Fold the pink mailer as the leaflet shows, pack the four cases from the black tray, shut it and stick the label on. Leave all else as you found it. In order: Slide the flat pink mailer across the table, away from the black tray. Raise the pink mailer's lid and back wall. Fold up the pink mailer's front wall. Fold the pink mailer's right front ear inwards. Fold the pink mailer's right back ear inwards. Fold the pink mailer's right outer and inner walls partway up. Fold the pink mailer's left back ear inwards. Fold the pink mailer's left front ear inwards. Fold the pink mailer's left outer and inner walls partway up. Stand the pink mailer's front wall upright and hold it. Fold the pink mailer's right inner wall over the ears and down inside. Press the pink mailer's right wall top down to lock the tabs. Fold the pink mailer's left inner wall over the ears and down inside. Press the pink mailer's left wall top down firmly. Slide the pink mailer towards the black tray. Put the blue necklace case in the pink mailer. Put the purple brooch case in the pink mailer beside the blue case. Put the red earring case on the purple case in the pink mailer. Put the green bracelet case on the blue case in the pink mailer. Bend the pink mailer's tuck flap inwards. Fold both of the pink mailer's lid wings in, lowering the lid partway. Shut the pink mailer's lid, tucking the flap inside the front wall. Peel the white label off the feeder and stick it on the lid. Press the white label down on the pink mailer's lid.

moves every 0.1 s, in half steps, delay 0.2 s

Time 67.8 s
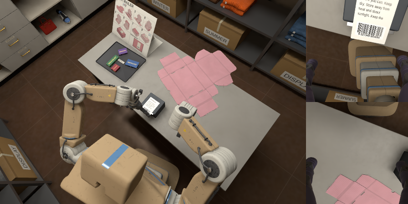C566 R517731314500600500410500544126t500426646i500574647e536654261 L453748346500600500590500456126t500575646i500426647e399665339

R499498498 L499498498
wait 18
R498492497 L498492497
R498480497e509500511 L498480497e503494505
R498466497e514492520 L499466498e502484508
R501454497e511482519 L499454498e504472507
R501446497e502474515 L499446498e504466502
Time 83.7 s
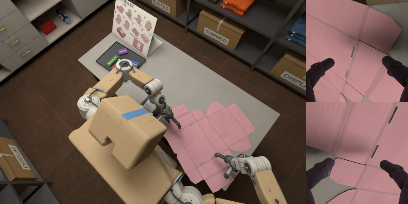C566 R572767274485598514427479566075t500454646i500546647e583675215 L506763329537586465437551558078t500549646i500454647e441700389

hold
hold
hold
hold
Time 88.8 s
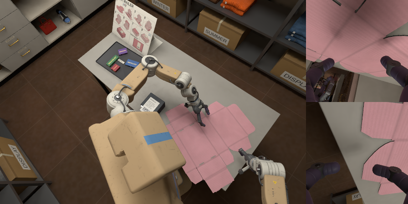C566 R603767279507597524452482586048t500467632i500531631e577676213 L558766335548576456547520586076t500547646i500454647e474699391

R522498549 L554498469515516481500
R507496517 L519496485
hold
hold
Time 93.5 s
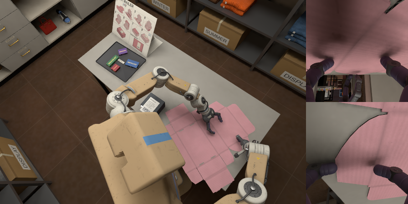C566 R607780297514596526452484586053t500463631i500532631e569689238 L574778327555572457561500579076t500547646i500454647e487707378

R492478507
R491474509t500510496
R489472512
R488474514t500510497
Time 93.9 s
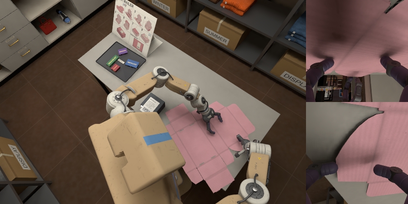C566 R607777297514596526452484586052t500464632i500532631e570687237 L574778327555572457561500579076t500547646i500454647e487707378

R485472520t500510498
R484470523
R490478511504498502500t500510499e499484502
R503494481507498504500t500509500
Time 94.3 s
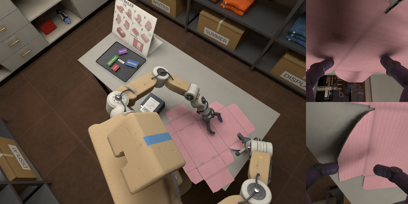C566 R606772299514596525452484586050t500465631i500532631e570684237 L574778327555572457561500579076t500547646i500454647e487707378

R511516465509498505500t500507501
R515532467509498505500t500500501
R507540481509496505500t500494500
R501538494511496506500t500493499
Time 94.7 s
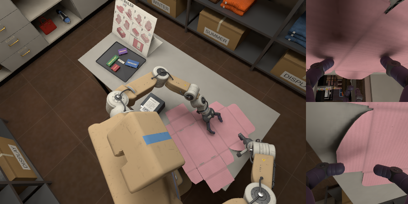C566 R607771297512595529451480585041t500475630i500532631e572682232 L574778327555572457561500579076t500547646i500454647e487707378

R493524505514498507500
R486506518518496509500
R484492523521494511500t500499500
R485486521525492513500
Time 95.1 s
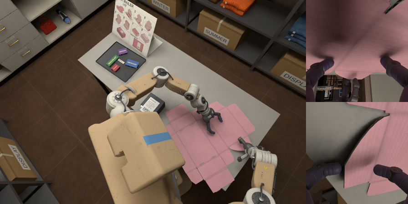C566 R607779296507593537450471582047t500468630i500532631e573689229 L574778327555572457561500579076t500547646i500454647e487707378

R485486517528492515500 Lt500500501
R488484514528492515500
R490486511524494510500
Li500503500
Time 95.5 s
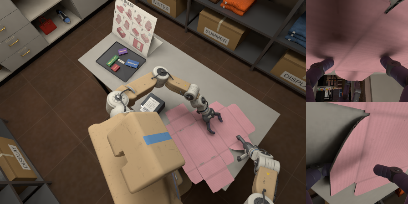C566 R604777301496585552450453573049t500467630i500532631e574692224 L574778327555572457561500579076t500547646i500454647e487707378

R497494501504500502500
R497496501t500502499
hold
hold
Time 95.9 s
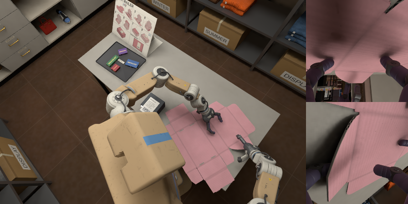C566 R603775302491579561450443566049t500466630i500532631e574695221 L574778327555572458561500579076t500547646i500454646e487707378

L480484490499504502500t500502500i500501501
L462460478499508502500
L443460466498510499500i500498500
Rt500501500 L424482456499514497500
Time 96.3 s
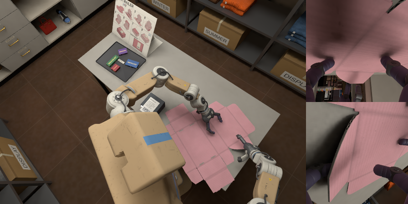C566 R603775303490579561451443566048t500467630i500532631e574695221 L572777326554572457562500579076t500548647i500455647e486707379

L415496452498516499500i500498500e471504521
L418500453498516499500e473504518
L419500452498516499500i500499500
Rt500500501 L417500451498516499500
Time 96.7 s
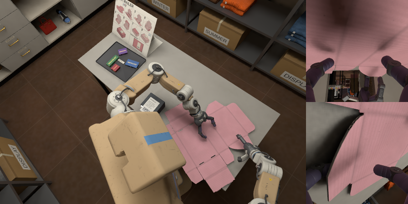C566 R603775303491579561451443566047t500468630i500532631e574695221 L558772318551571452569500573078t500549647i500454647e480706385

L417500451498516499500
L416502452498514499500
Rt500500501 L418516462498510499500
R496496498502498501500 L424528472498506499500
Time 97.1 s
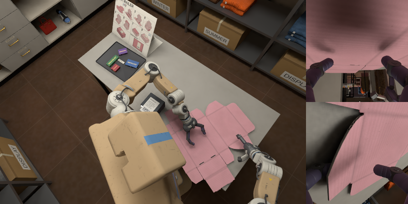C566 R603775303490579561451443566048t500468631i500532631e574695221 L540773307546570446576500565079t500549647i500453647e474709388

R489490503512496506500t500499501 L454530485
R482486509523494512500t500500501 L482526495
R478480507528492515500 Lt500499500
R477478506530492516500 L499514502
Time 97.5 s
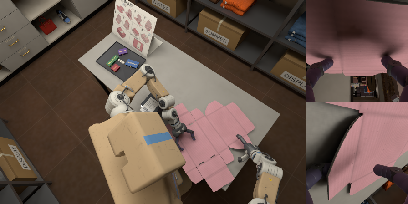C566 R602774303488576564451440563048t500467632i500532631e574696220 L525778301544569443579500561079t500549646i500453647e467715388

R472472506532492516500 Le510498498
R467470503531492514500 Lt500498500
R462468496528492512500 Li500499501
R458466490525492513500
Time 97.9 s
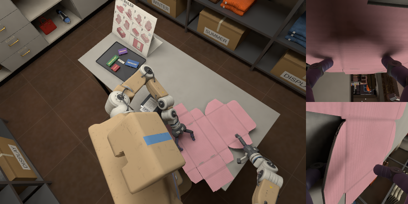C566 R597770305476559577456423545050t500466633i500532631e574701215 L525778301545568442579500561080t500549646i500453646e466715388

R456468482523492512500t500503500 Lt500499500i500500501
R452472475521494511500
R445476467522494505500t500504500
R441480463524494497500e488514435
